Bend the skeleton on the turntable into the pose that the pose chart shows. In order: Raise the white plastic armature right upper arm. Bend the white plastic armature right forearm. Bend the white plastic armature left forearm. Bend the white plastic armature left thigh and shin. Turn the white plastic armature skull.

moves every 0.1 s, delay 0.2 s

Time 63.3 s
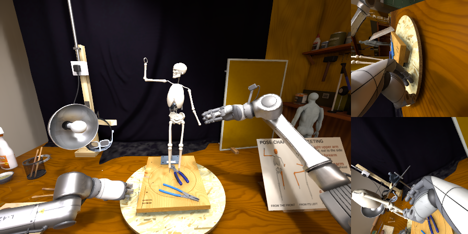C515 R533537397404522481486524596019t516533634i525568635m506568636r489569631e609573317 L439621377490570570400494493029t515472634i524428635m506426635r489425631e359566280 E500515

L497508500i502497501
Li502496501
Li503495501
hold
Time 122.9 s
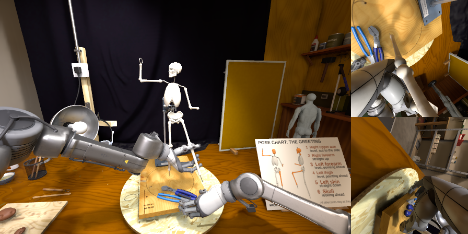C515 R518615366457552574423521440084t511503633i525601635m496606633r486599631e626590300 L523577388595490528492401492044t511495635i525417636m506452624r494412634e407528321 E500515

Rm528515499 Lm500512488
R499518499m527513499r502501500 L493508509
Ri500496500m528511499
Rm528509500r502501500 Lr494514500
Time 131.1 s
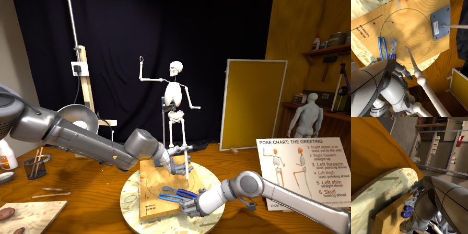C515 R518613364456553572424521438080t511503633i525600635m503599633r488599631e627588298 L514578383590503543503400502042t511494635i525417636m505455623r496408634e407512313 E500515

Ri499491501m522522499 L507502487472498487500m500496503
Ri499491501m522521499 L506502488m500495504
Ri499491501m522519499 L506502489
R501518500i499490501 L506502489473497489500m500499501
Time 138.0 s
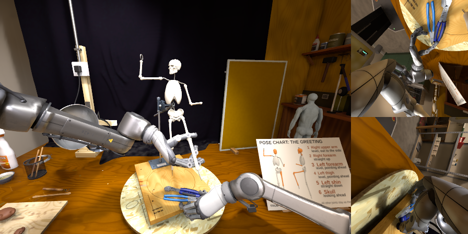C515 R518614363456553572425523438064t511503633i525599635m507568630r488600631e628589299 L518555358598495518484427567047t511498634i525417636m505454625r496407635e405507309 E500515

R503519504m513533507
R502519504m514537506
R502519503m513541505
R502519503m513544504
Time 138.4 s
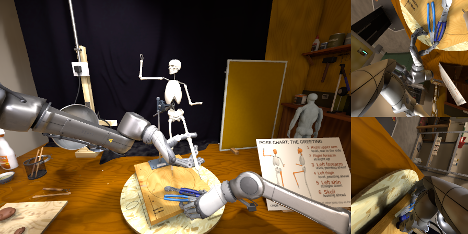C515 R518614363456553573425523438064t511504634i525599635m508570630r489599631e628588299 L517555359598495518484427567047t511498634i525417636m505454625r496407635e405507309 E500515

Rm512546503
R501520502t500500499m511547500
R501519502m511547497
Rm513542497
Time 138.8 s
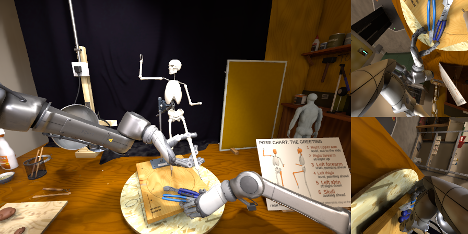C515 R518614364456553573425523438071t511504634i525599635m506584632r489599631e628588299 L517555359598496519484428567046t511498634i525417636m505454624r496407635e405507309 E500515

R501518500i500497501
Ri500495501m518531497
Ri499494501m521525497
Ri499492501m524520497
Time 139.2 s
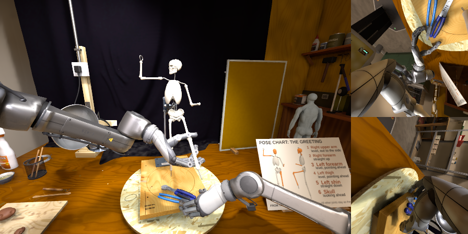C515 R518614365456553573424521439084t511504633i525604635m499605633r487599631e627589299 L518555358598496519484428568046t511498634i525417636m505454624r496407635e405506309 E500515

Ri499490501m526516498
Ri499489501m528514499
R500517498i499488501m529512499
Ri498488501m528510500 L503503500472502497500
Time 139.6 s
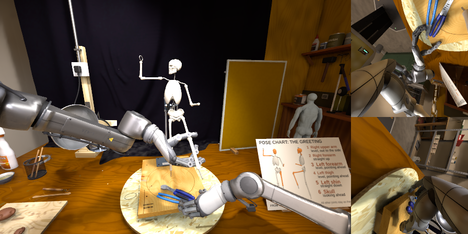C515 R518614365456553573423520439086t511504633i526604635m497608633r487599631e627589299 L518555358598497519485428568047t510499634i525417636m505454624r496407635e405506309 E500515

R501517499i498488501m528509500 L503501500471501496500
Rm528508501r502502500 L503499500469501496500
R501517500i499488501m528506501 L502498499468502496500
R501517500m528505501 L502496498467501495500
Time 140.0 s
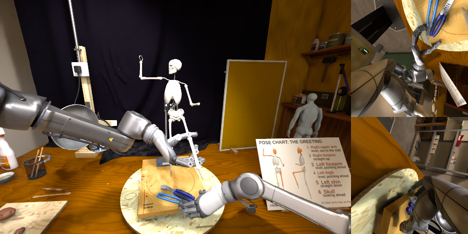C515 R518615364456553573423520439084t511504633i525601635m496606634r486597632e627590299 L518555358598497519484429568047t511499634i525417636m505454624r496406634e405506309 E500515

R501517500i499488501m528503501r502503500 L500501501500499500500e501500501
Rm528501501 Le502500501
Rm528500501 Lt504479500m500497500r495513500
Rm528499501r502504499 L501503498t504482500m500494500r496508500
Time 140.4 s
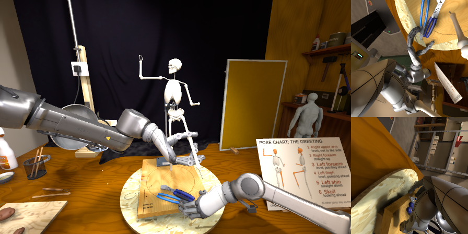C515 R518615364455553572424520438083t511504633i525599635m495606635r486595632e627590298 L517554358598496520485419556037t512489635i525417636m505456624r490416635e404505306 E500515

Rm527498501 Lt505481500m500492500r494509500
Ri498490501m527496501 L501503498487501498500t505481501m500495499
R502517502m527495501 L502503497483501498500t505481501m500500498
R502518502m526494500 L502503496479501498500t505480501m500506498
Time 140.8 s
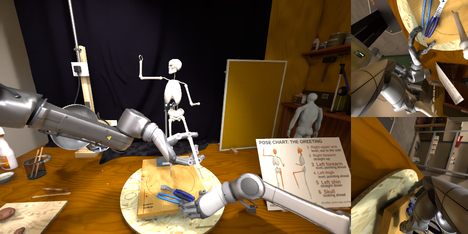C515 R518615364455553572424520438081t511504633i525598636m494605635r485594632e627590298 L517554359598496519485423562044t511493635i525417636m505449625r492413635e405504307 E500515

Rm526493500 L503503496477501497500
Ri499491500m526492500 L503503496475501497500
Ri499492500m526492500 L504503496472502496500t504475501m500507498
Rm526491500 L504503496469502496500t504473501m500509497r490515500
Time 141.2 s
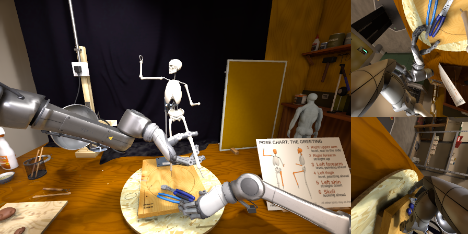C515 R518615364455553572424520438080t511504633i525597636m494603635r485593632e627590298 L518554358598497520484428568048t511498635i525417636m506450625r496410635e405505308 E500515

Ri499494500m525490500 L504503495467501495500t504472501m500510496r490518500
Rm525490501 L504503495464501494500t504470501m500512493r490519500
Ri499495501m525489501 L504503495462502494500t504468501m500512491r490520500e512515515
Ri499496501m524489501 L504503495461501494500t504467501m500510491
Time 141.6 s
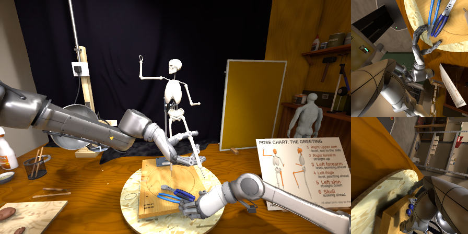C515 R518615364455553572424520438079t511504633i525595635m494602634r485593632e627590298 L518554358598498520485430569050t510501634i525417636m505453626r496408635e406505308 E500515

Ri498497501m524488501 L504502495461501494500
Rm524487500 L504500496460500494500
Ri498497500m524486501 L504499496459500494500m500498498
Ri499498500m524485501 L504498496458500494500m500497498
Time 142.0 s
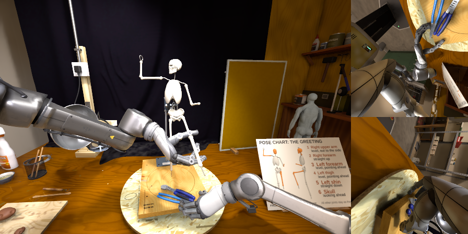C515 R518615364455553572424520438079t511504633i525596636m494602634r485593632e627590298 L518553357598498519485433572050t510502634i525417636m505454625r496408635e407504308 E500515

Rm523484501 L504498496458500493500m500496498
L503498496458500493500t505468501m500499497
Ri499499499m523483500 L503497496458501493500m500503496r490522500
Rm523482500 L503497496457501493500m500508495
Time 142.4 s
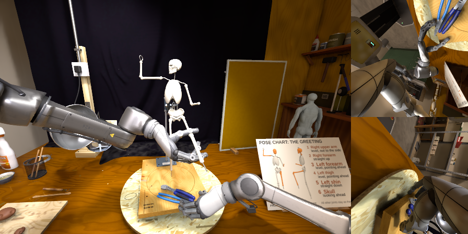C515 R518615364455553572424520438079t511504633i525596636m494602634r485593632e627590299 L519550357598499521483438576051t510500635i525417636m506449625r497407635e407503308 E500515

Ri499500499m522481500 L503497497458501493500
Ri499500500m522481500 L502498498459501493500
Ri499501500m522480500r502507500 L502499498459501492500
Lm500505499
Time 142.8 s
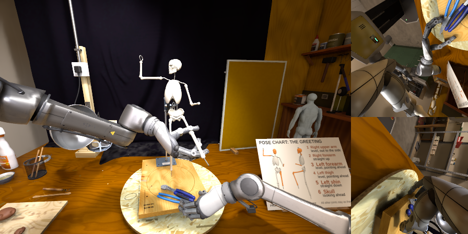C515 R518615364455552572424520438079t511504633i524596635m494601634r485592632e627590299 L519547356598500522482443580051t510500635i525417636m505450624r497407635e407503308 E500515

Ri500501500m521479500 L501503499m500508498
Ri501501501 L501503499m500510497
Rm521479500 Lm499511495
Lm499512492
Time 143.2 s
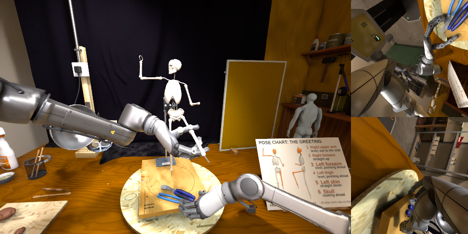C515 R518615364455552572424520438079t511504633i523598635m495600634r485592632e627590299 L519546356598500522482445582051t510501635i525417636m505451626r497407635e407503308 E500515

Rm520479500 Lm499509491
L501502499465503492500
L502501498467504491500m500498498
Rm520480500 L503500498468504492500m500497498
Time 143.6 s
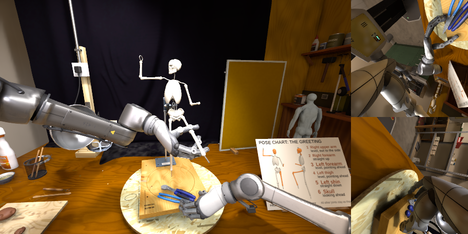C515 R518615364455552572425521438078t511504633i524598636m495599634r485591632e627590299 L519546356598500522482445582049t510501635i525417636m506454625r497407635e407503308 E500515

L503499498468504493500m499496498
L504497497467503493500t505470501m499499497e508516515
Rm519481501 L504495497465503493500m500503495e509515514
L504492497463503493500m500507495e509515514
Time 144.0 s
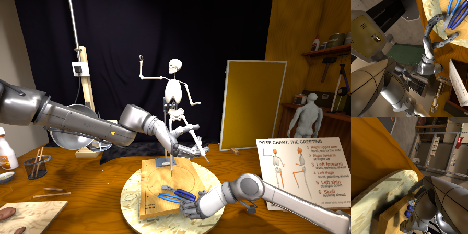C515 R518615363454552572425521437078t511504633i524598636m496597634r485592632e627590299 L519545356598497520482445581050t510499635i525417636m505449625r497406635e406504308 E500515

Rm519482501 L503491497463503493500
L503488498463504492500m500506501
Rm519484501 L503488499463504492500m500508499
L503489499463503493500m500509499
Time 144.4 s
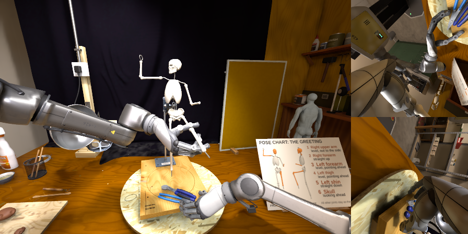C515 R518615363454552572425521437077t511504633i524598636m497595635r485593632e627590299 L519543355598496520480450585050t510499635i525417636m506451623r497406635e406503308 E500515

Rm518490502 L503490500464503493500m501511496r490522500
Rm517495502 L503490500465503493500m500512492
Rm516502503r502500500 L502491500465504493500m500513489
Rm514508504r502500500 L502492500466504493500
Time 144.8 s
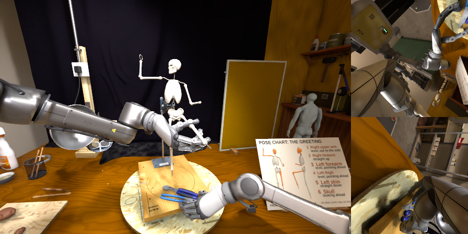C515 R518615363455552572425522437070t511504633i524598636m502581633r486599632e627590299 L519539355598495521479458588050t510500635i525417636m505451628r496406635e406504308 E500515

Rm513512505 L502494500
R503520504m514516505 L502496500469504494500
R503519504m515520505
R502519504m516524504
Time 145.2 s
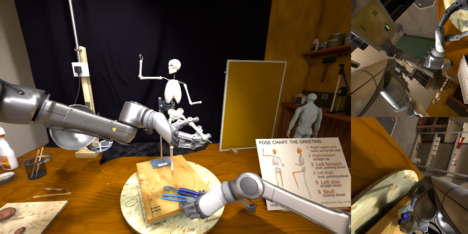C515 R518614364455553572425522438068t511504633i524598636m505577633r488599632e627589299 L519537355598494521478462590049t510500635i525417636m506453626r496406636e406504308 E500515

Rm517528504
Rm518532503 L503498501470504494500
R501519504m518535501 L503498501
Rm518537500
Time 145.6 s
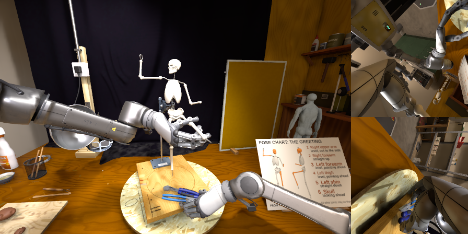C515 R518614364456553572425522438069t511504633i524598636m506580633r489599632e627589299 L519537355598494521478463590049t510500635i525417636m506453626r496406636e406504308 E500515

Rm519539498
Rm519538497
R500520501i500499500m519538497
R500519501m519538497
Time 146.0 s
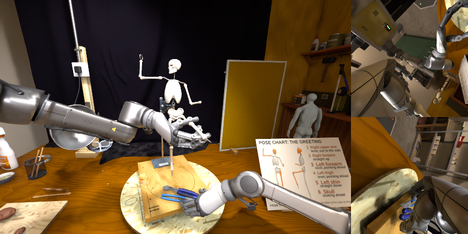C515 R518613365456552573424522438074t511504633i525600636m507588633r489599632e627589300 L519537355598494521478463590049t510500635i525417636m506453626r496406636e406504308 E500515

Ri500496499m518537496
R500519500i500495500m518536496
Rm518535496
Ri499494501
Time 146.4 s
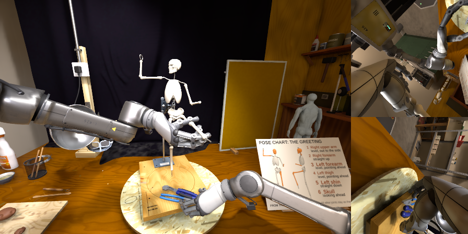C515 R518613365456552573424521439078t511504633i525602635m507594633r489599632e627589300 L519536355598494521479463590049t510500635i525417636m506453626r496406636e406504308 E500515

Ri499493500
Ri499492501
Ri499491501m521528497
Ri498491501m524526496
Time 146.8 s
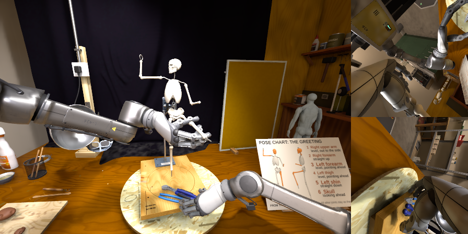C515 R518613365456553573424521439081t511504633i526602634m503600633r488599632e627589300 L519536355598494521479463591049t510500635i525417636m506453626r496406636e406504308 E500515

Ri498490502m525523497
R501517499i498490501m525522497
Ri498489501m525521497
R500518499i499488501m526520498 L503502503474503495500
Ri499488501m526519498 L503504503476503496500e509513513
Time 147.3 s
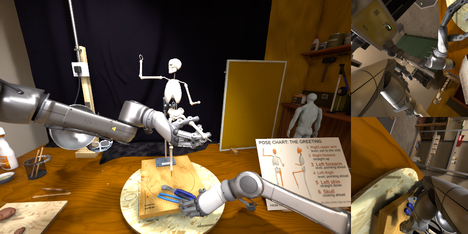C515 R518614365456553573424521439082t511504633i525602635m500602634r488599632e627589300 L519536355598494521479464591049t510500635i525417636m506453626r496406636e406504308 E500515

R501518500i499487501m526518499 L503506503478503497500e510512513
R501518500 L502509504481503498500e509512512
Rm526518499 L502511504484503499500m500500497
Rm526517499 L502513504486503499500r491519500
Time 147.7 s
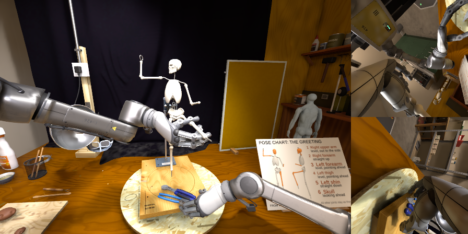C515 R518614365456553573424521439081t511504633i525600635m500601634r487598632e627589300 L520536355598495521479462590049t510500635i525417636m505453626r496407636e407503308 E500515

R501519501i499489501 L502514505488504499500m500499497
L502515505490504500500m500501496r493517500
R501519501i499489500m526517499 L502516505491503500500m500503495r494516500
Rm526517499 L503516505490503499500m500506494
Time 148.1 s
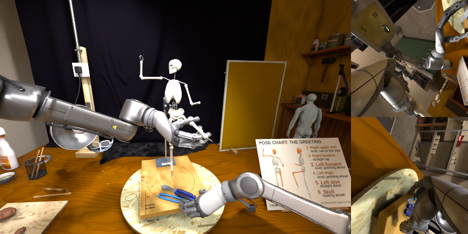C515 R518614365456552573424521439079t511504633i525598636m499600635r487597632e627590300 L520537355598497520480459589050t510500635i525417636m506451625r493409636e408502308 E500515

hold
R501520502i498491500 L502515504489503498500
Lm500503500
Ri498492500 Lm500506500r496514500
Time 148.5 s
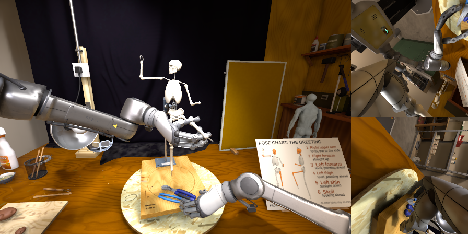C515 R518614365456552573424521439078t511504633i525597636m499599635r487596632e627590300 L520537356598499520481457588051t510501634i525417636m505451624r491412637e408502308 E500515

R501519502 L501515505490503498500m500508499
Ri499493501 L501517505489502502500m499509497r495514500
Rm526517499 L500518505489502505500m499507495
L500519505489502506500m500503495
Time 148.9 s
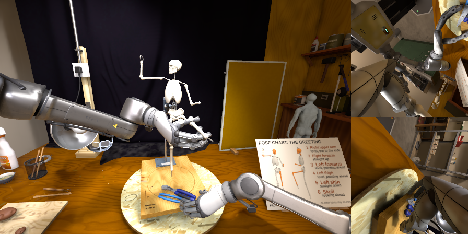C515 R518614365456552573424521439078t511504633i524597635m498599635r486596632e627590300 L520538356598499520482456588050t510501634i525417636m506454626r490412637e408502308 E500515

Ri499494500 L499520505488501506500e506511511
L499522506489501504500e503516513
L500523506491501501500e503516513
L500525506491501499500e503516513
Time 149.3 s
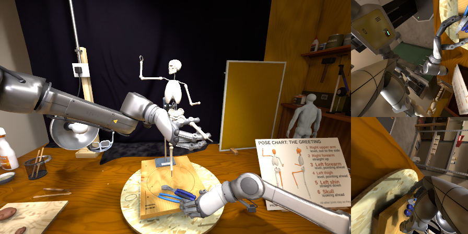C515 R518614365456552573424521439078t511504633i524597636m498599635r486596632e627590300 L519539356597510521486455588051t510504634i525417636m505456623r488415637e410499307 E500515

Ri500495500m526516498 L500527506491501499500m500494502r498510499e502516513
L500499505499500500500m501491504r498510499
Lm501489504r498511499
Rm526515499 Lt505472501m500498501r498514499
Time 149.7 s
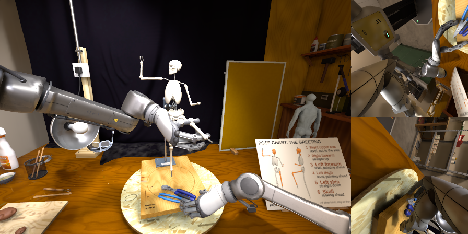C515 R518614365456552573423521439078t511504633i524597636m498599635r486596632e627590300 L519540356597513521488453587053t509505633i525417636m505456622r487420637e411499307 E500515

Ri499494501m527513500 Lt504479501m499504499r498520498
Rr502501500 L501501499t504479501m499506498r497520498
Rm526512500
Rm526511500 L501502500494500499500
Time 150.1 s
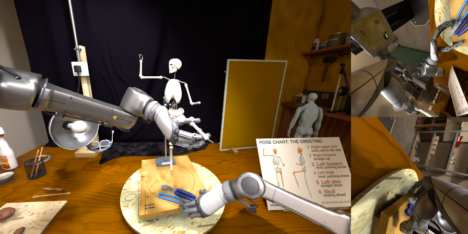C515 R518614364455552572424520438080t511504633i525599635m498601634r486598632e628590298 L519539355597513521488450586047t511496635i525417636m505451625r487416638e410498304 E500515

L500504500493500500500m500502499e504503504
Rm526510500 L500507499492499500500m500504498r497517498e505503505
L500510500491499501500m501505497r497516499e504505506
Rm526509501 L499512500490499501500t503474501m500505496r497514499e503506507
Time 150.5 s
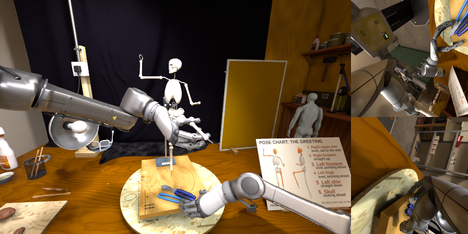C515 R518614364455553572424520438080t511504633i525599636m497601635r486598632e627590298 L519539355597514521488450586048t511498635i525417636m505452625r486417638e410497304 E500515

L499514501490498501500t503472502m500502497r497512499e502507507
R501519501m526509501 L498515501t504472502m500500498r497514498e502508507
Rm526508501 L498515502490498500500
Ri500495500 L498515502
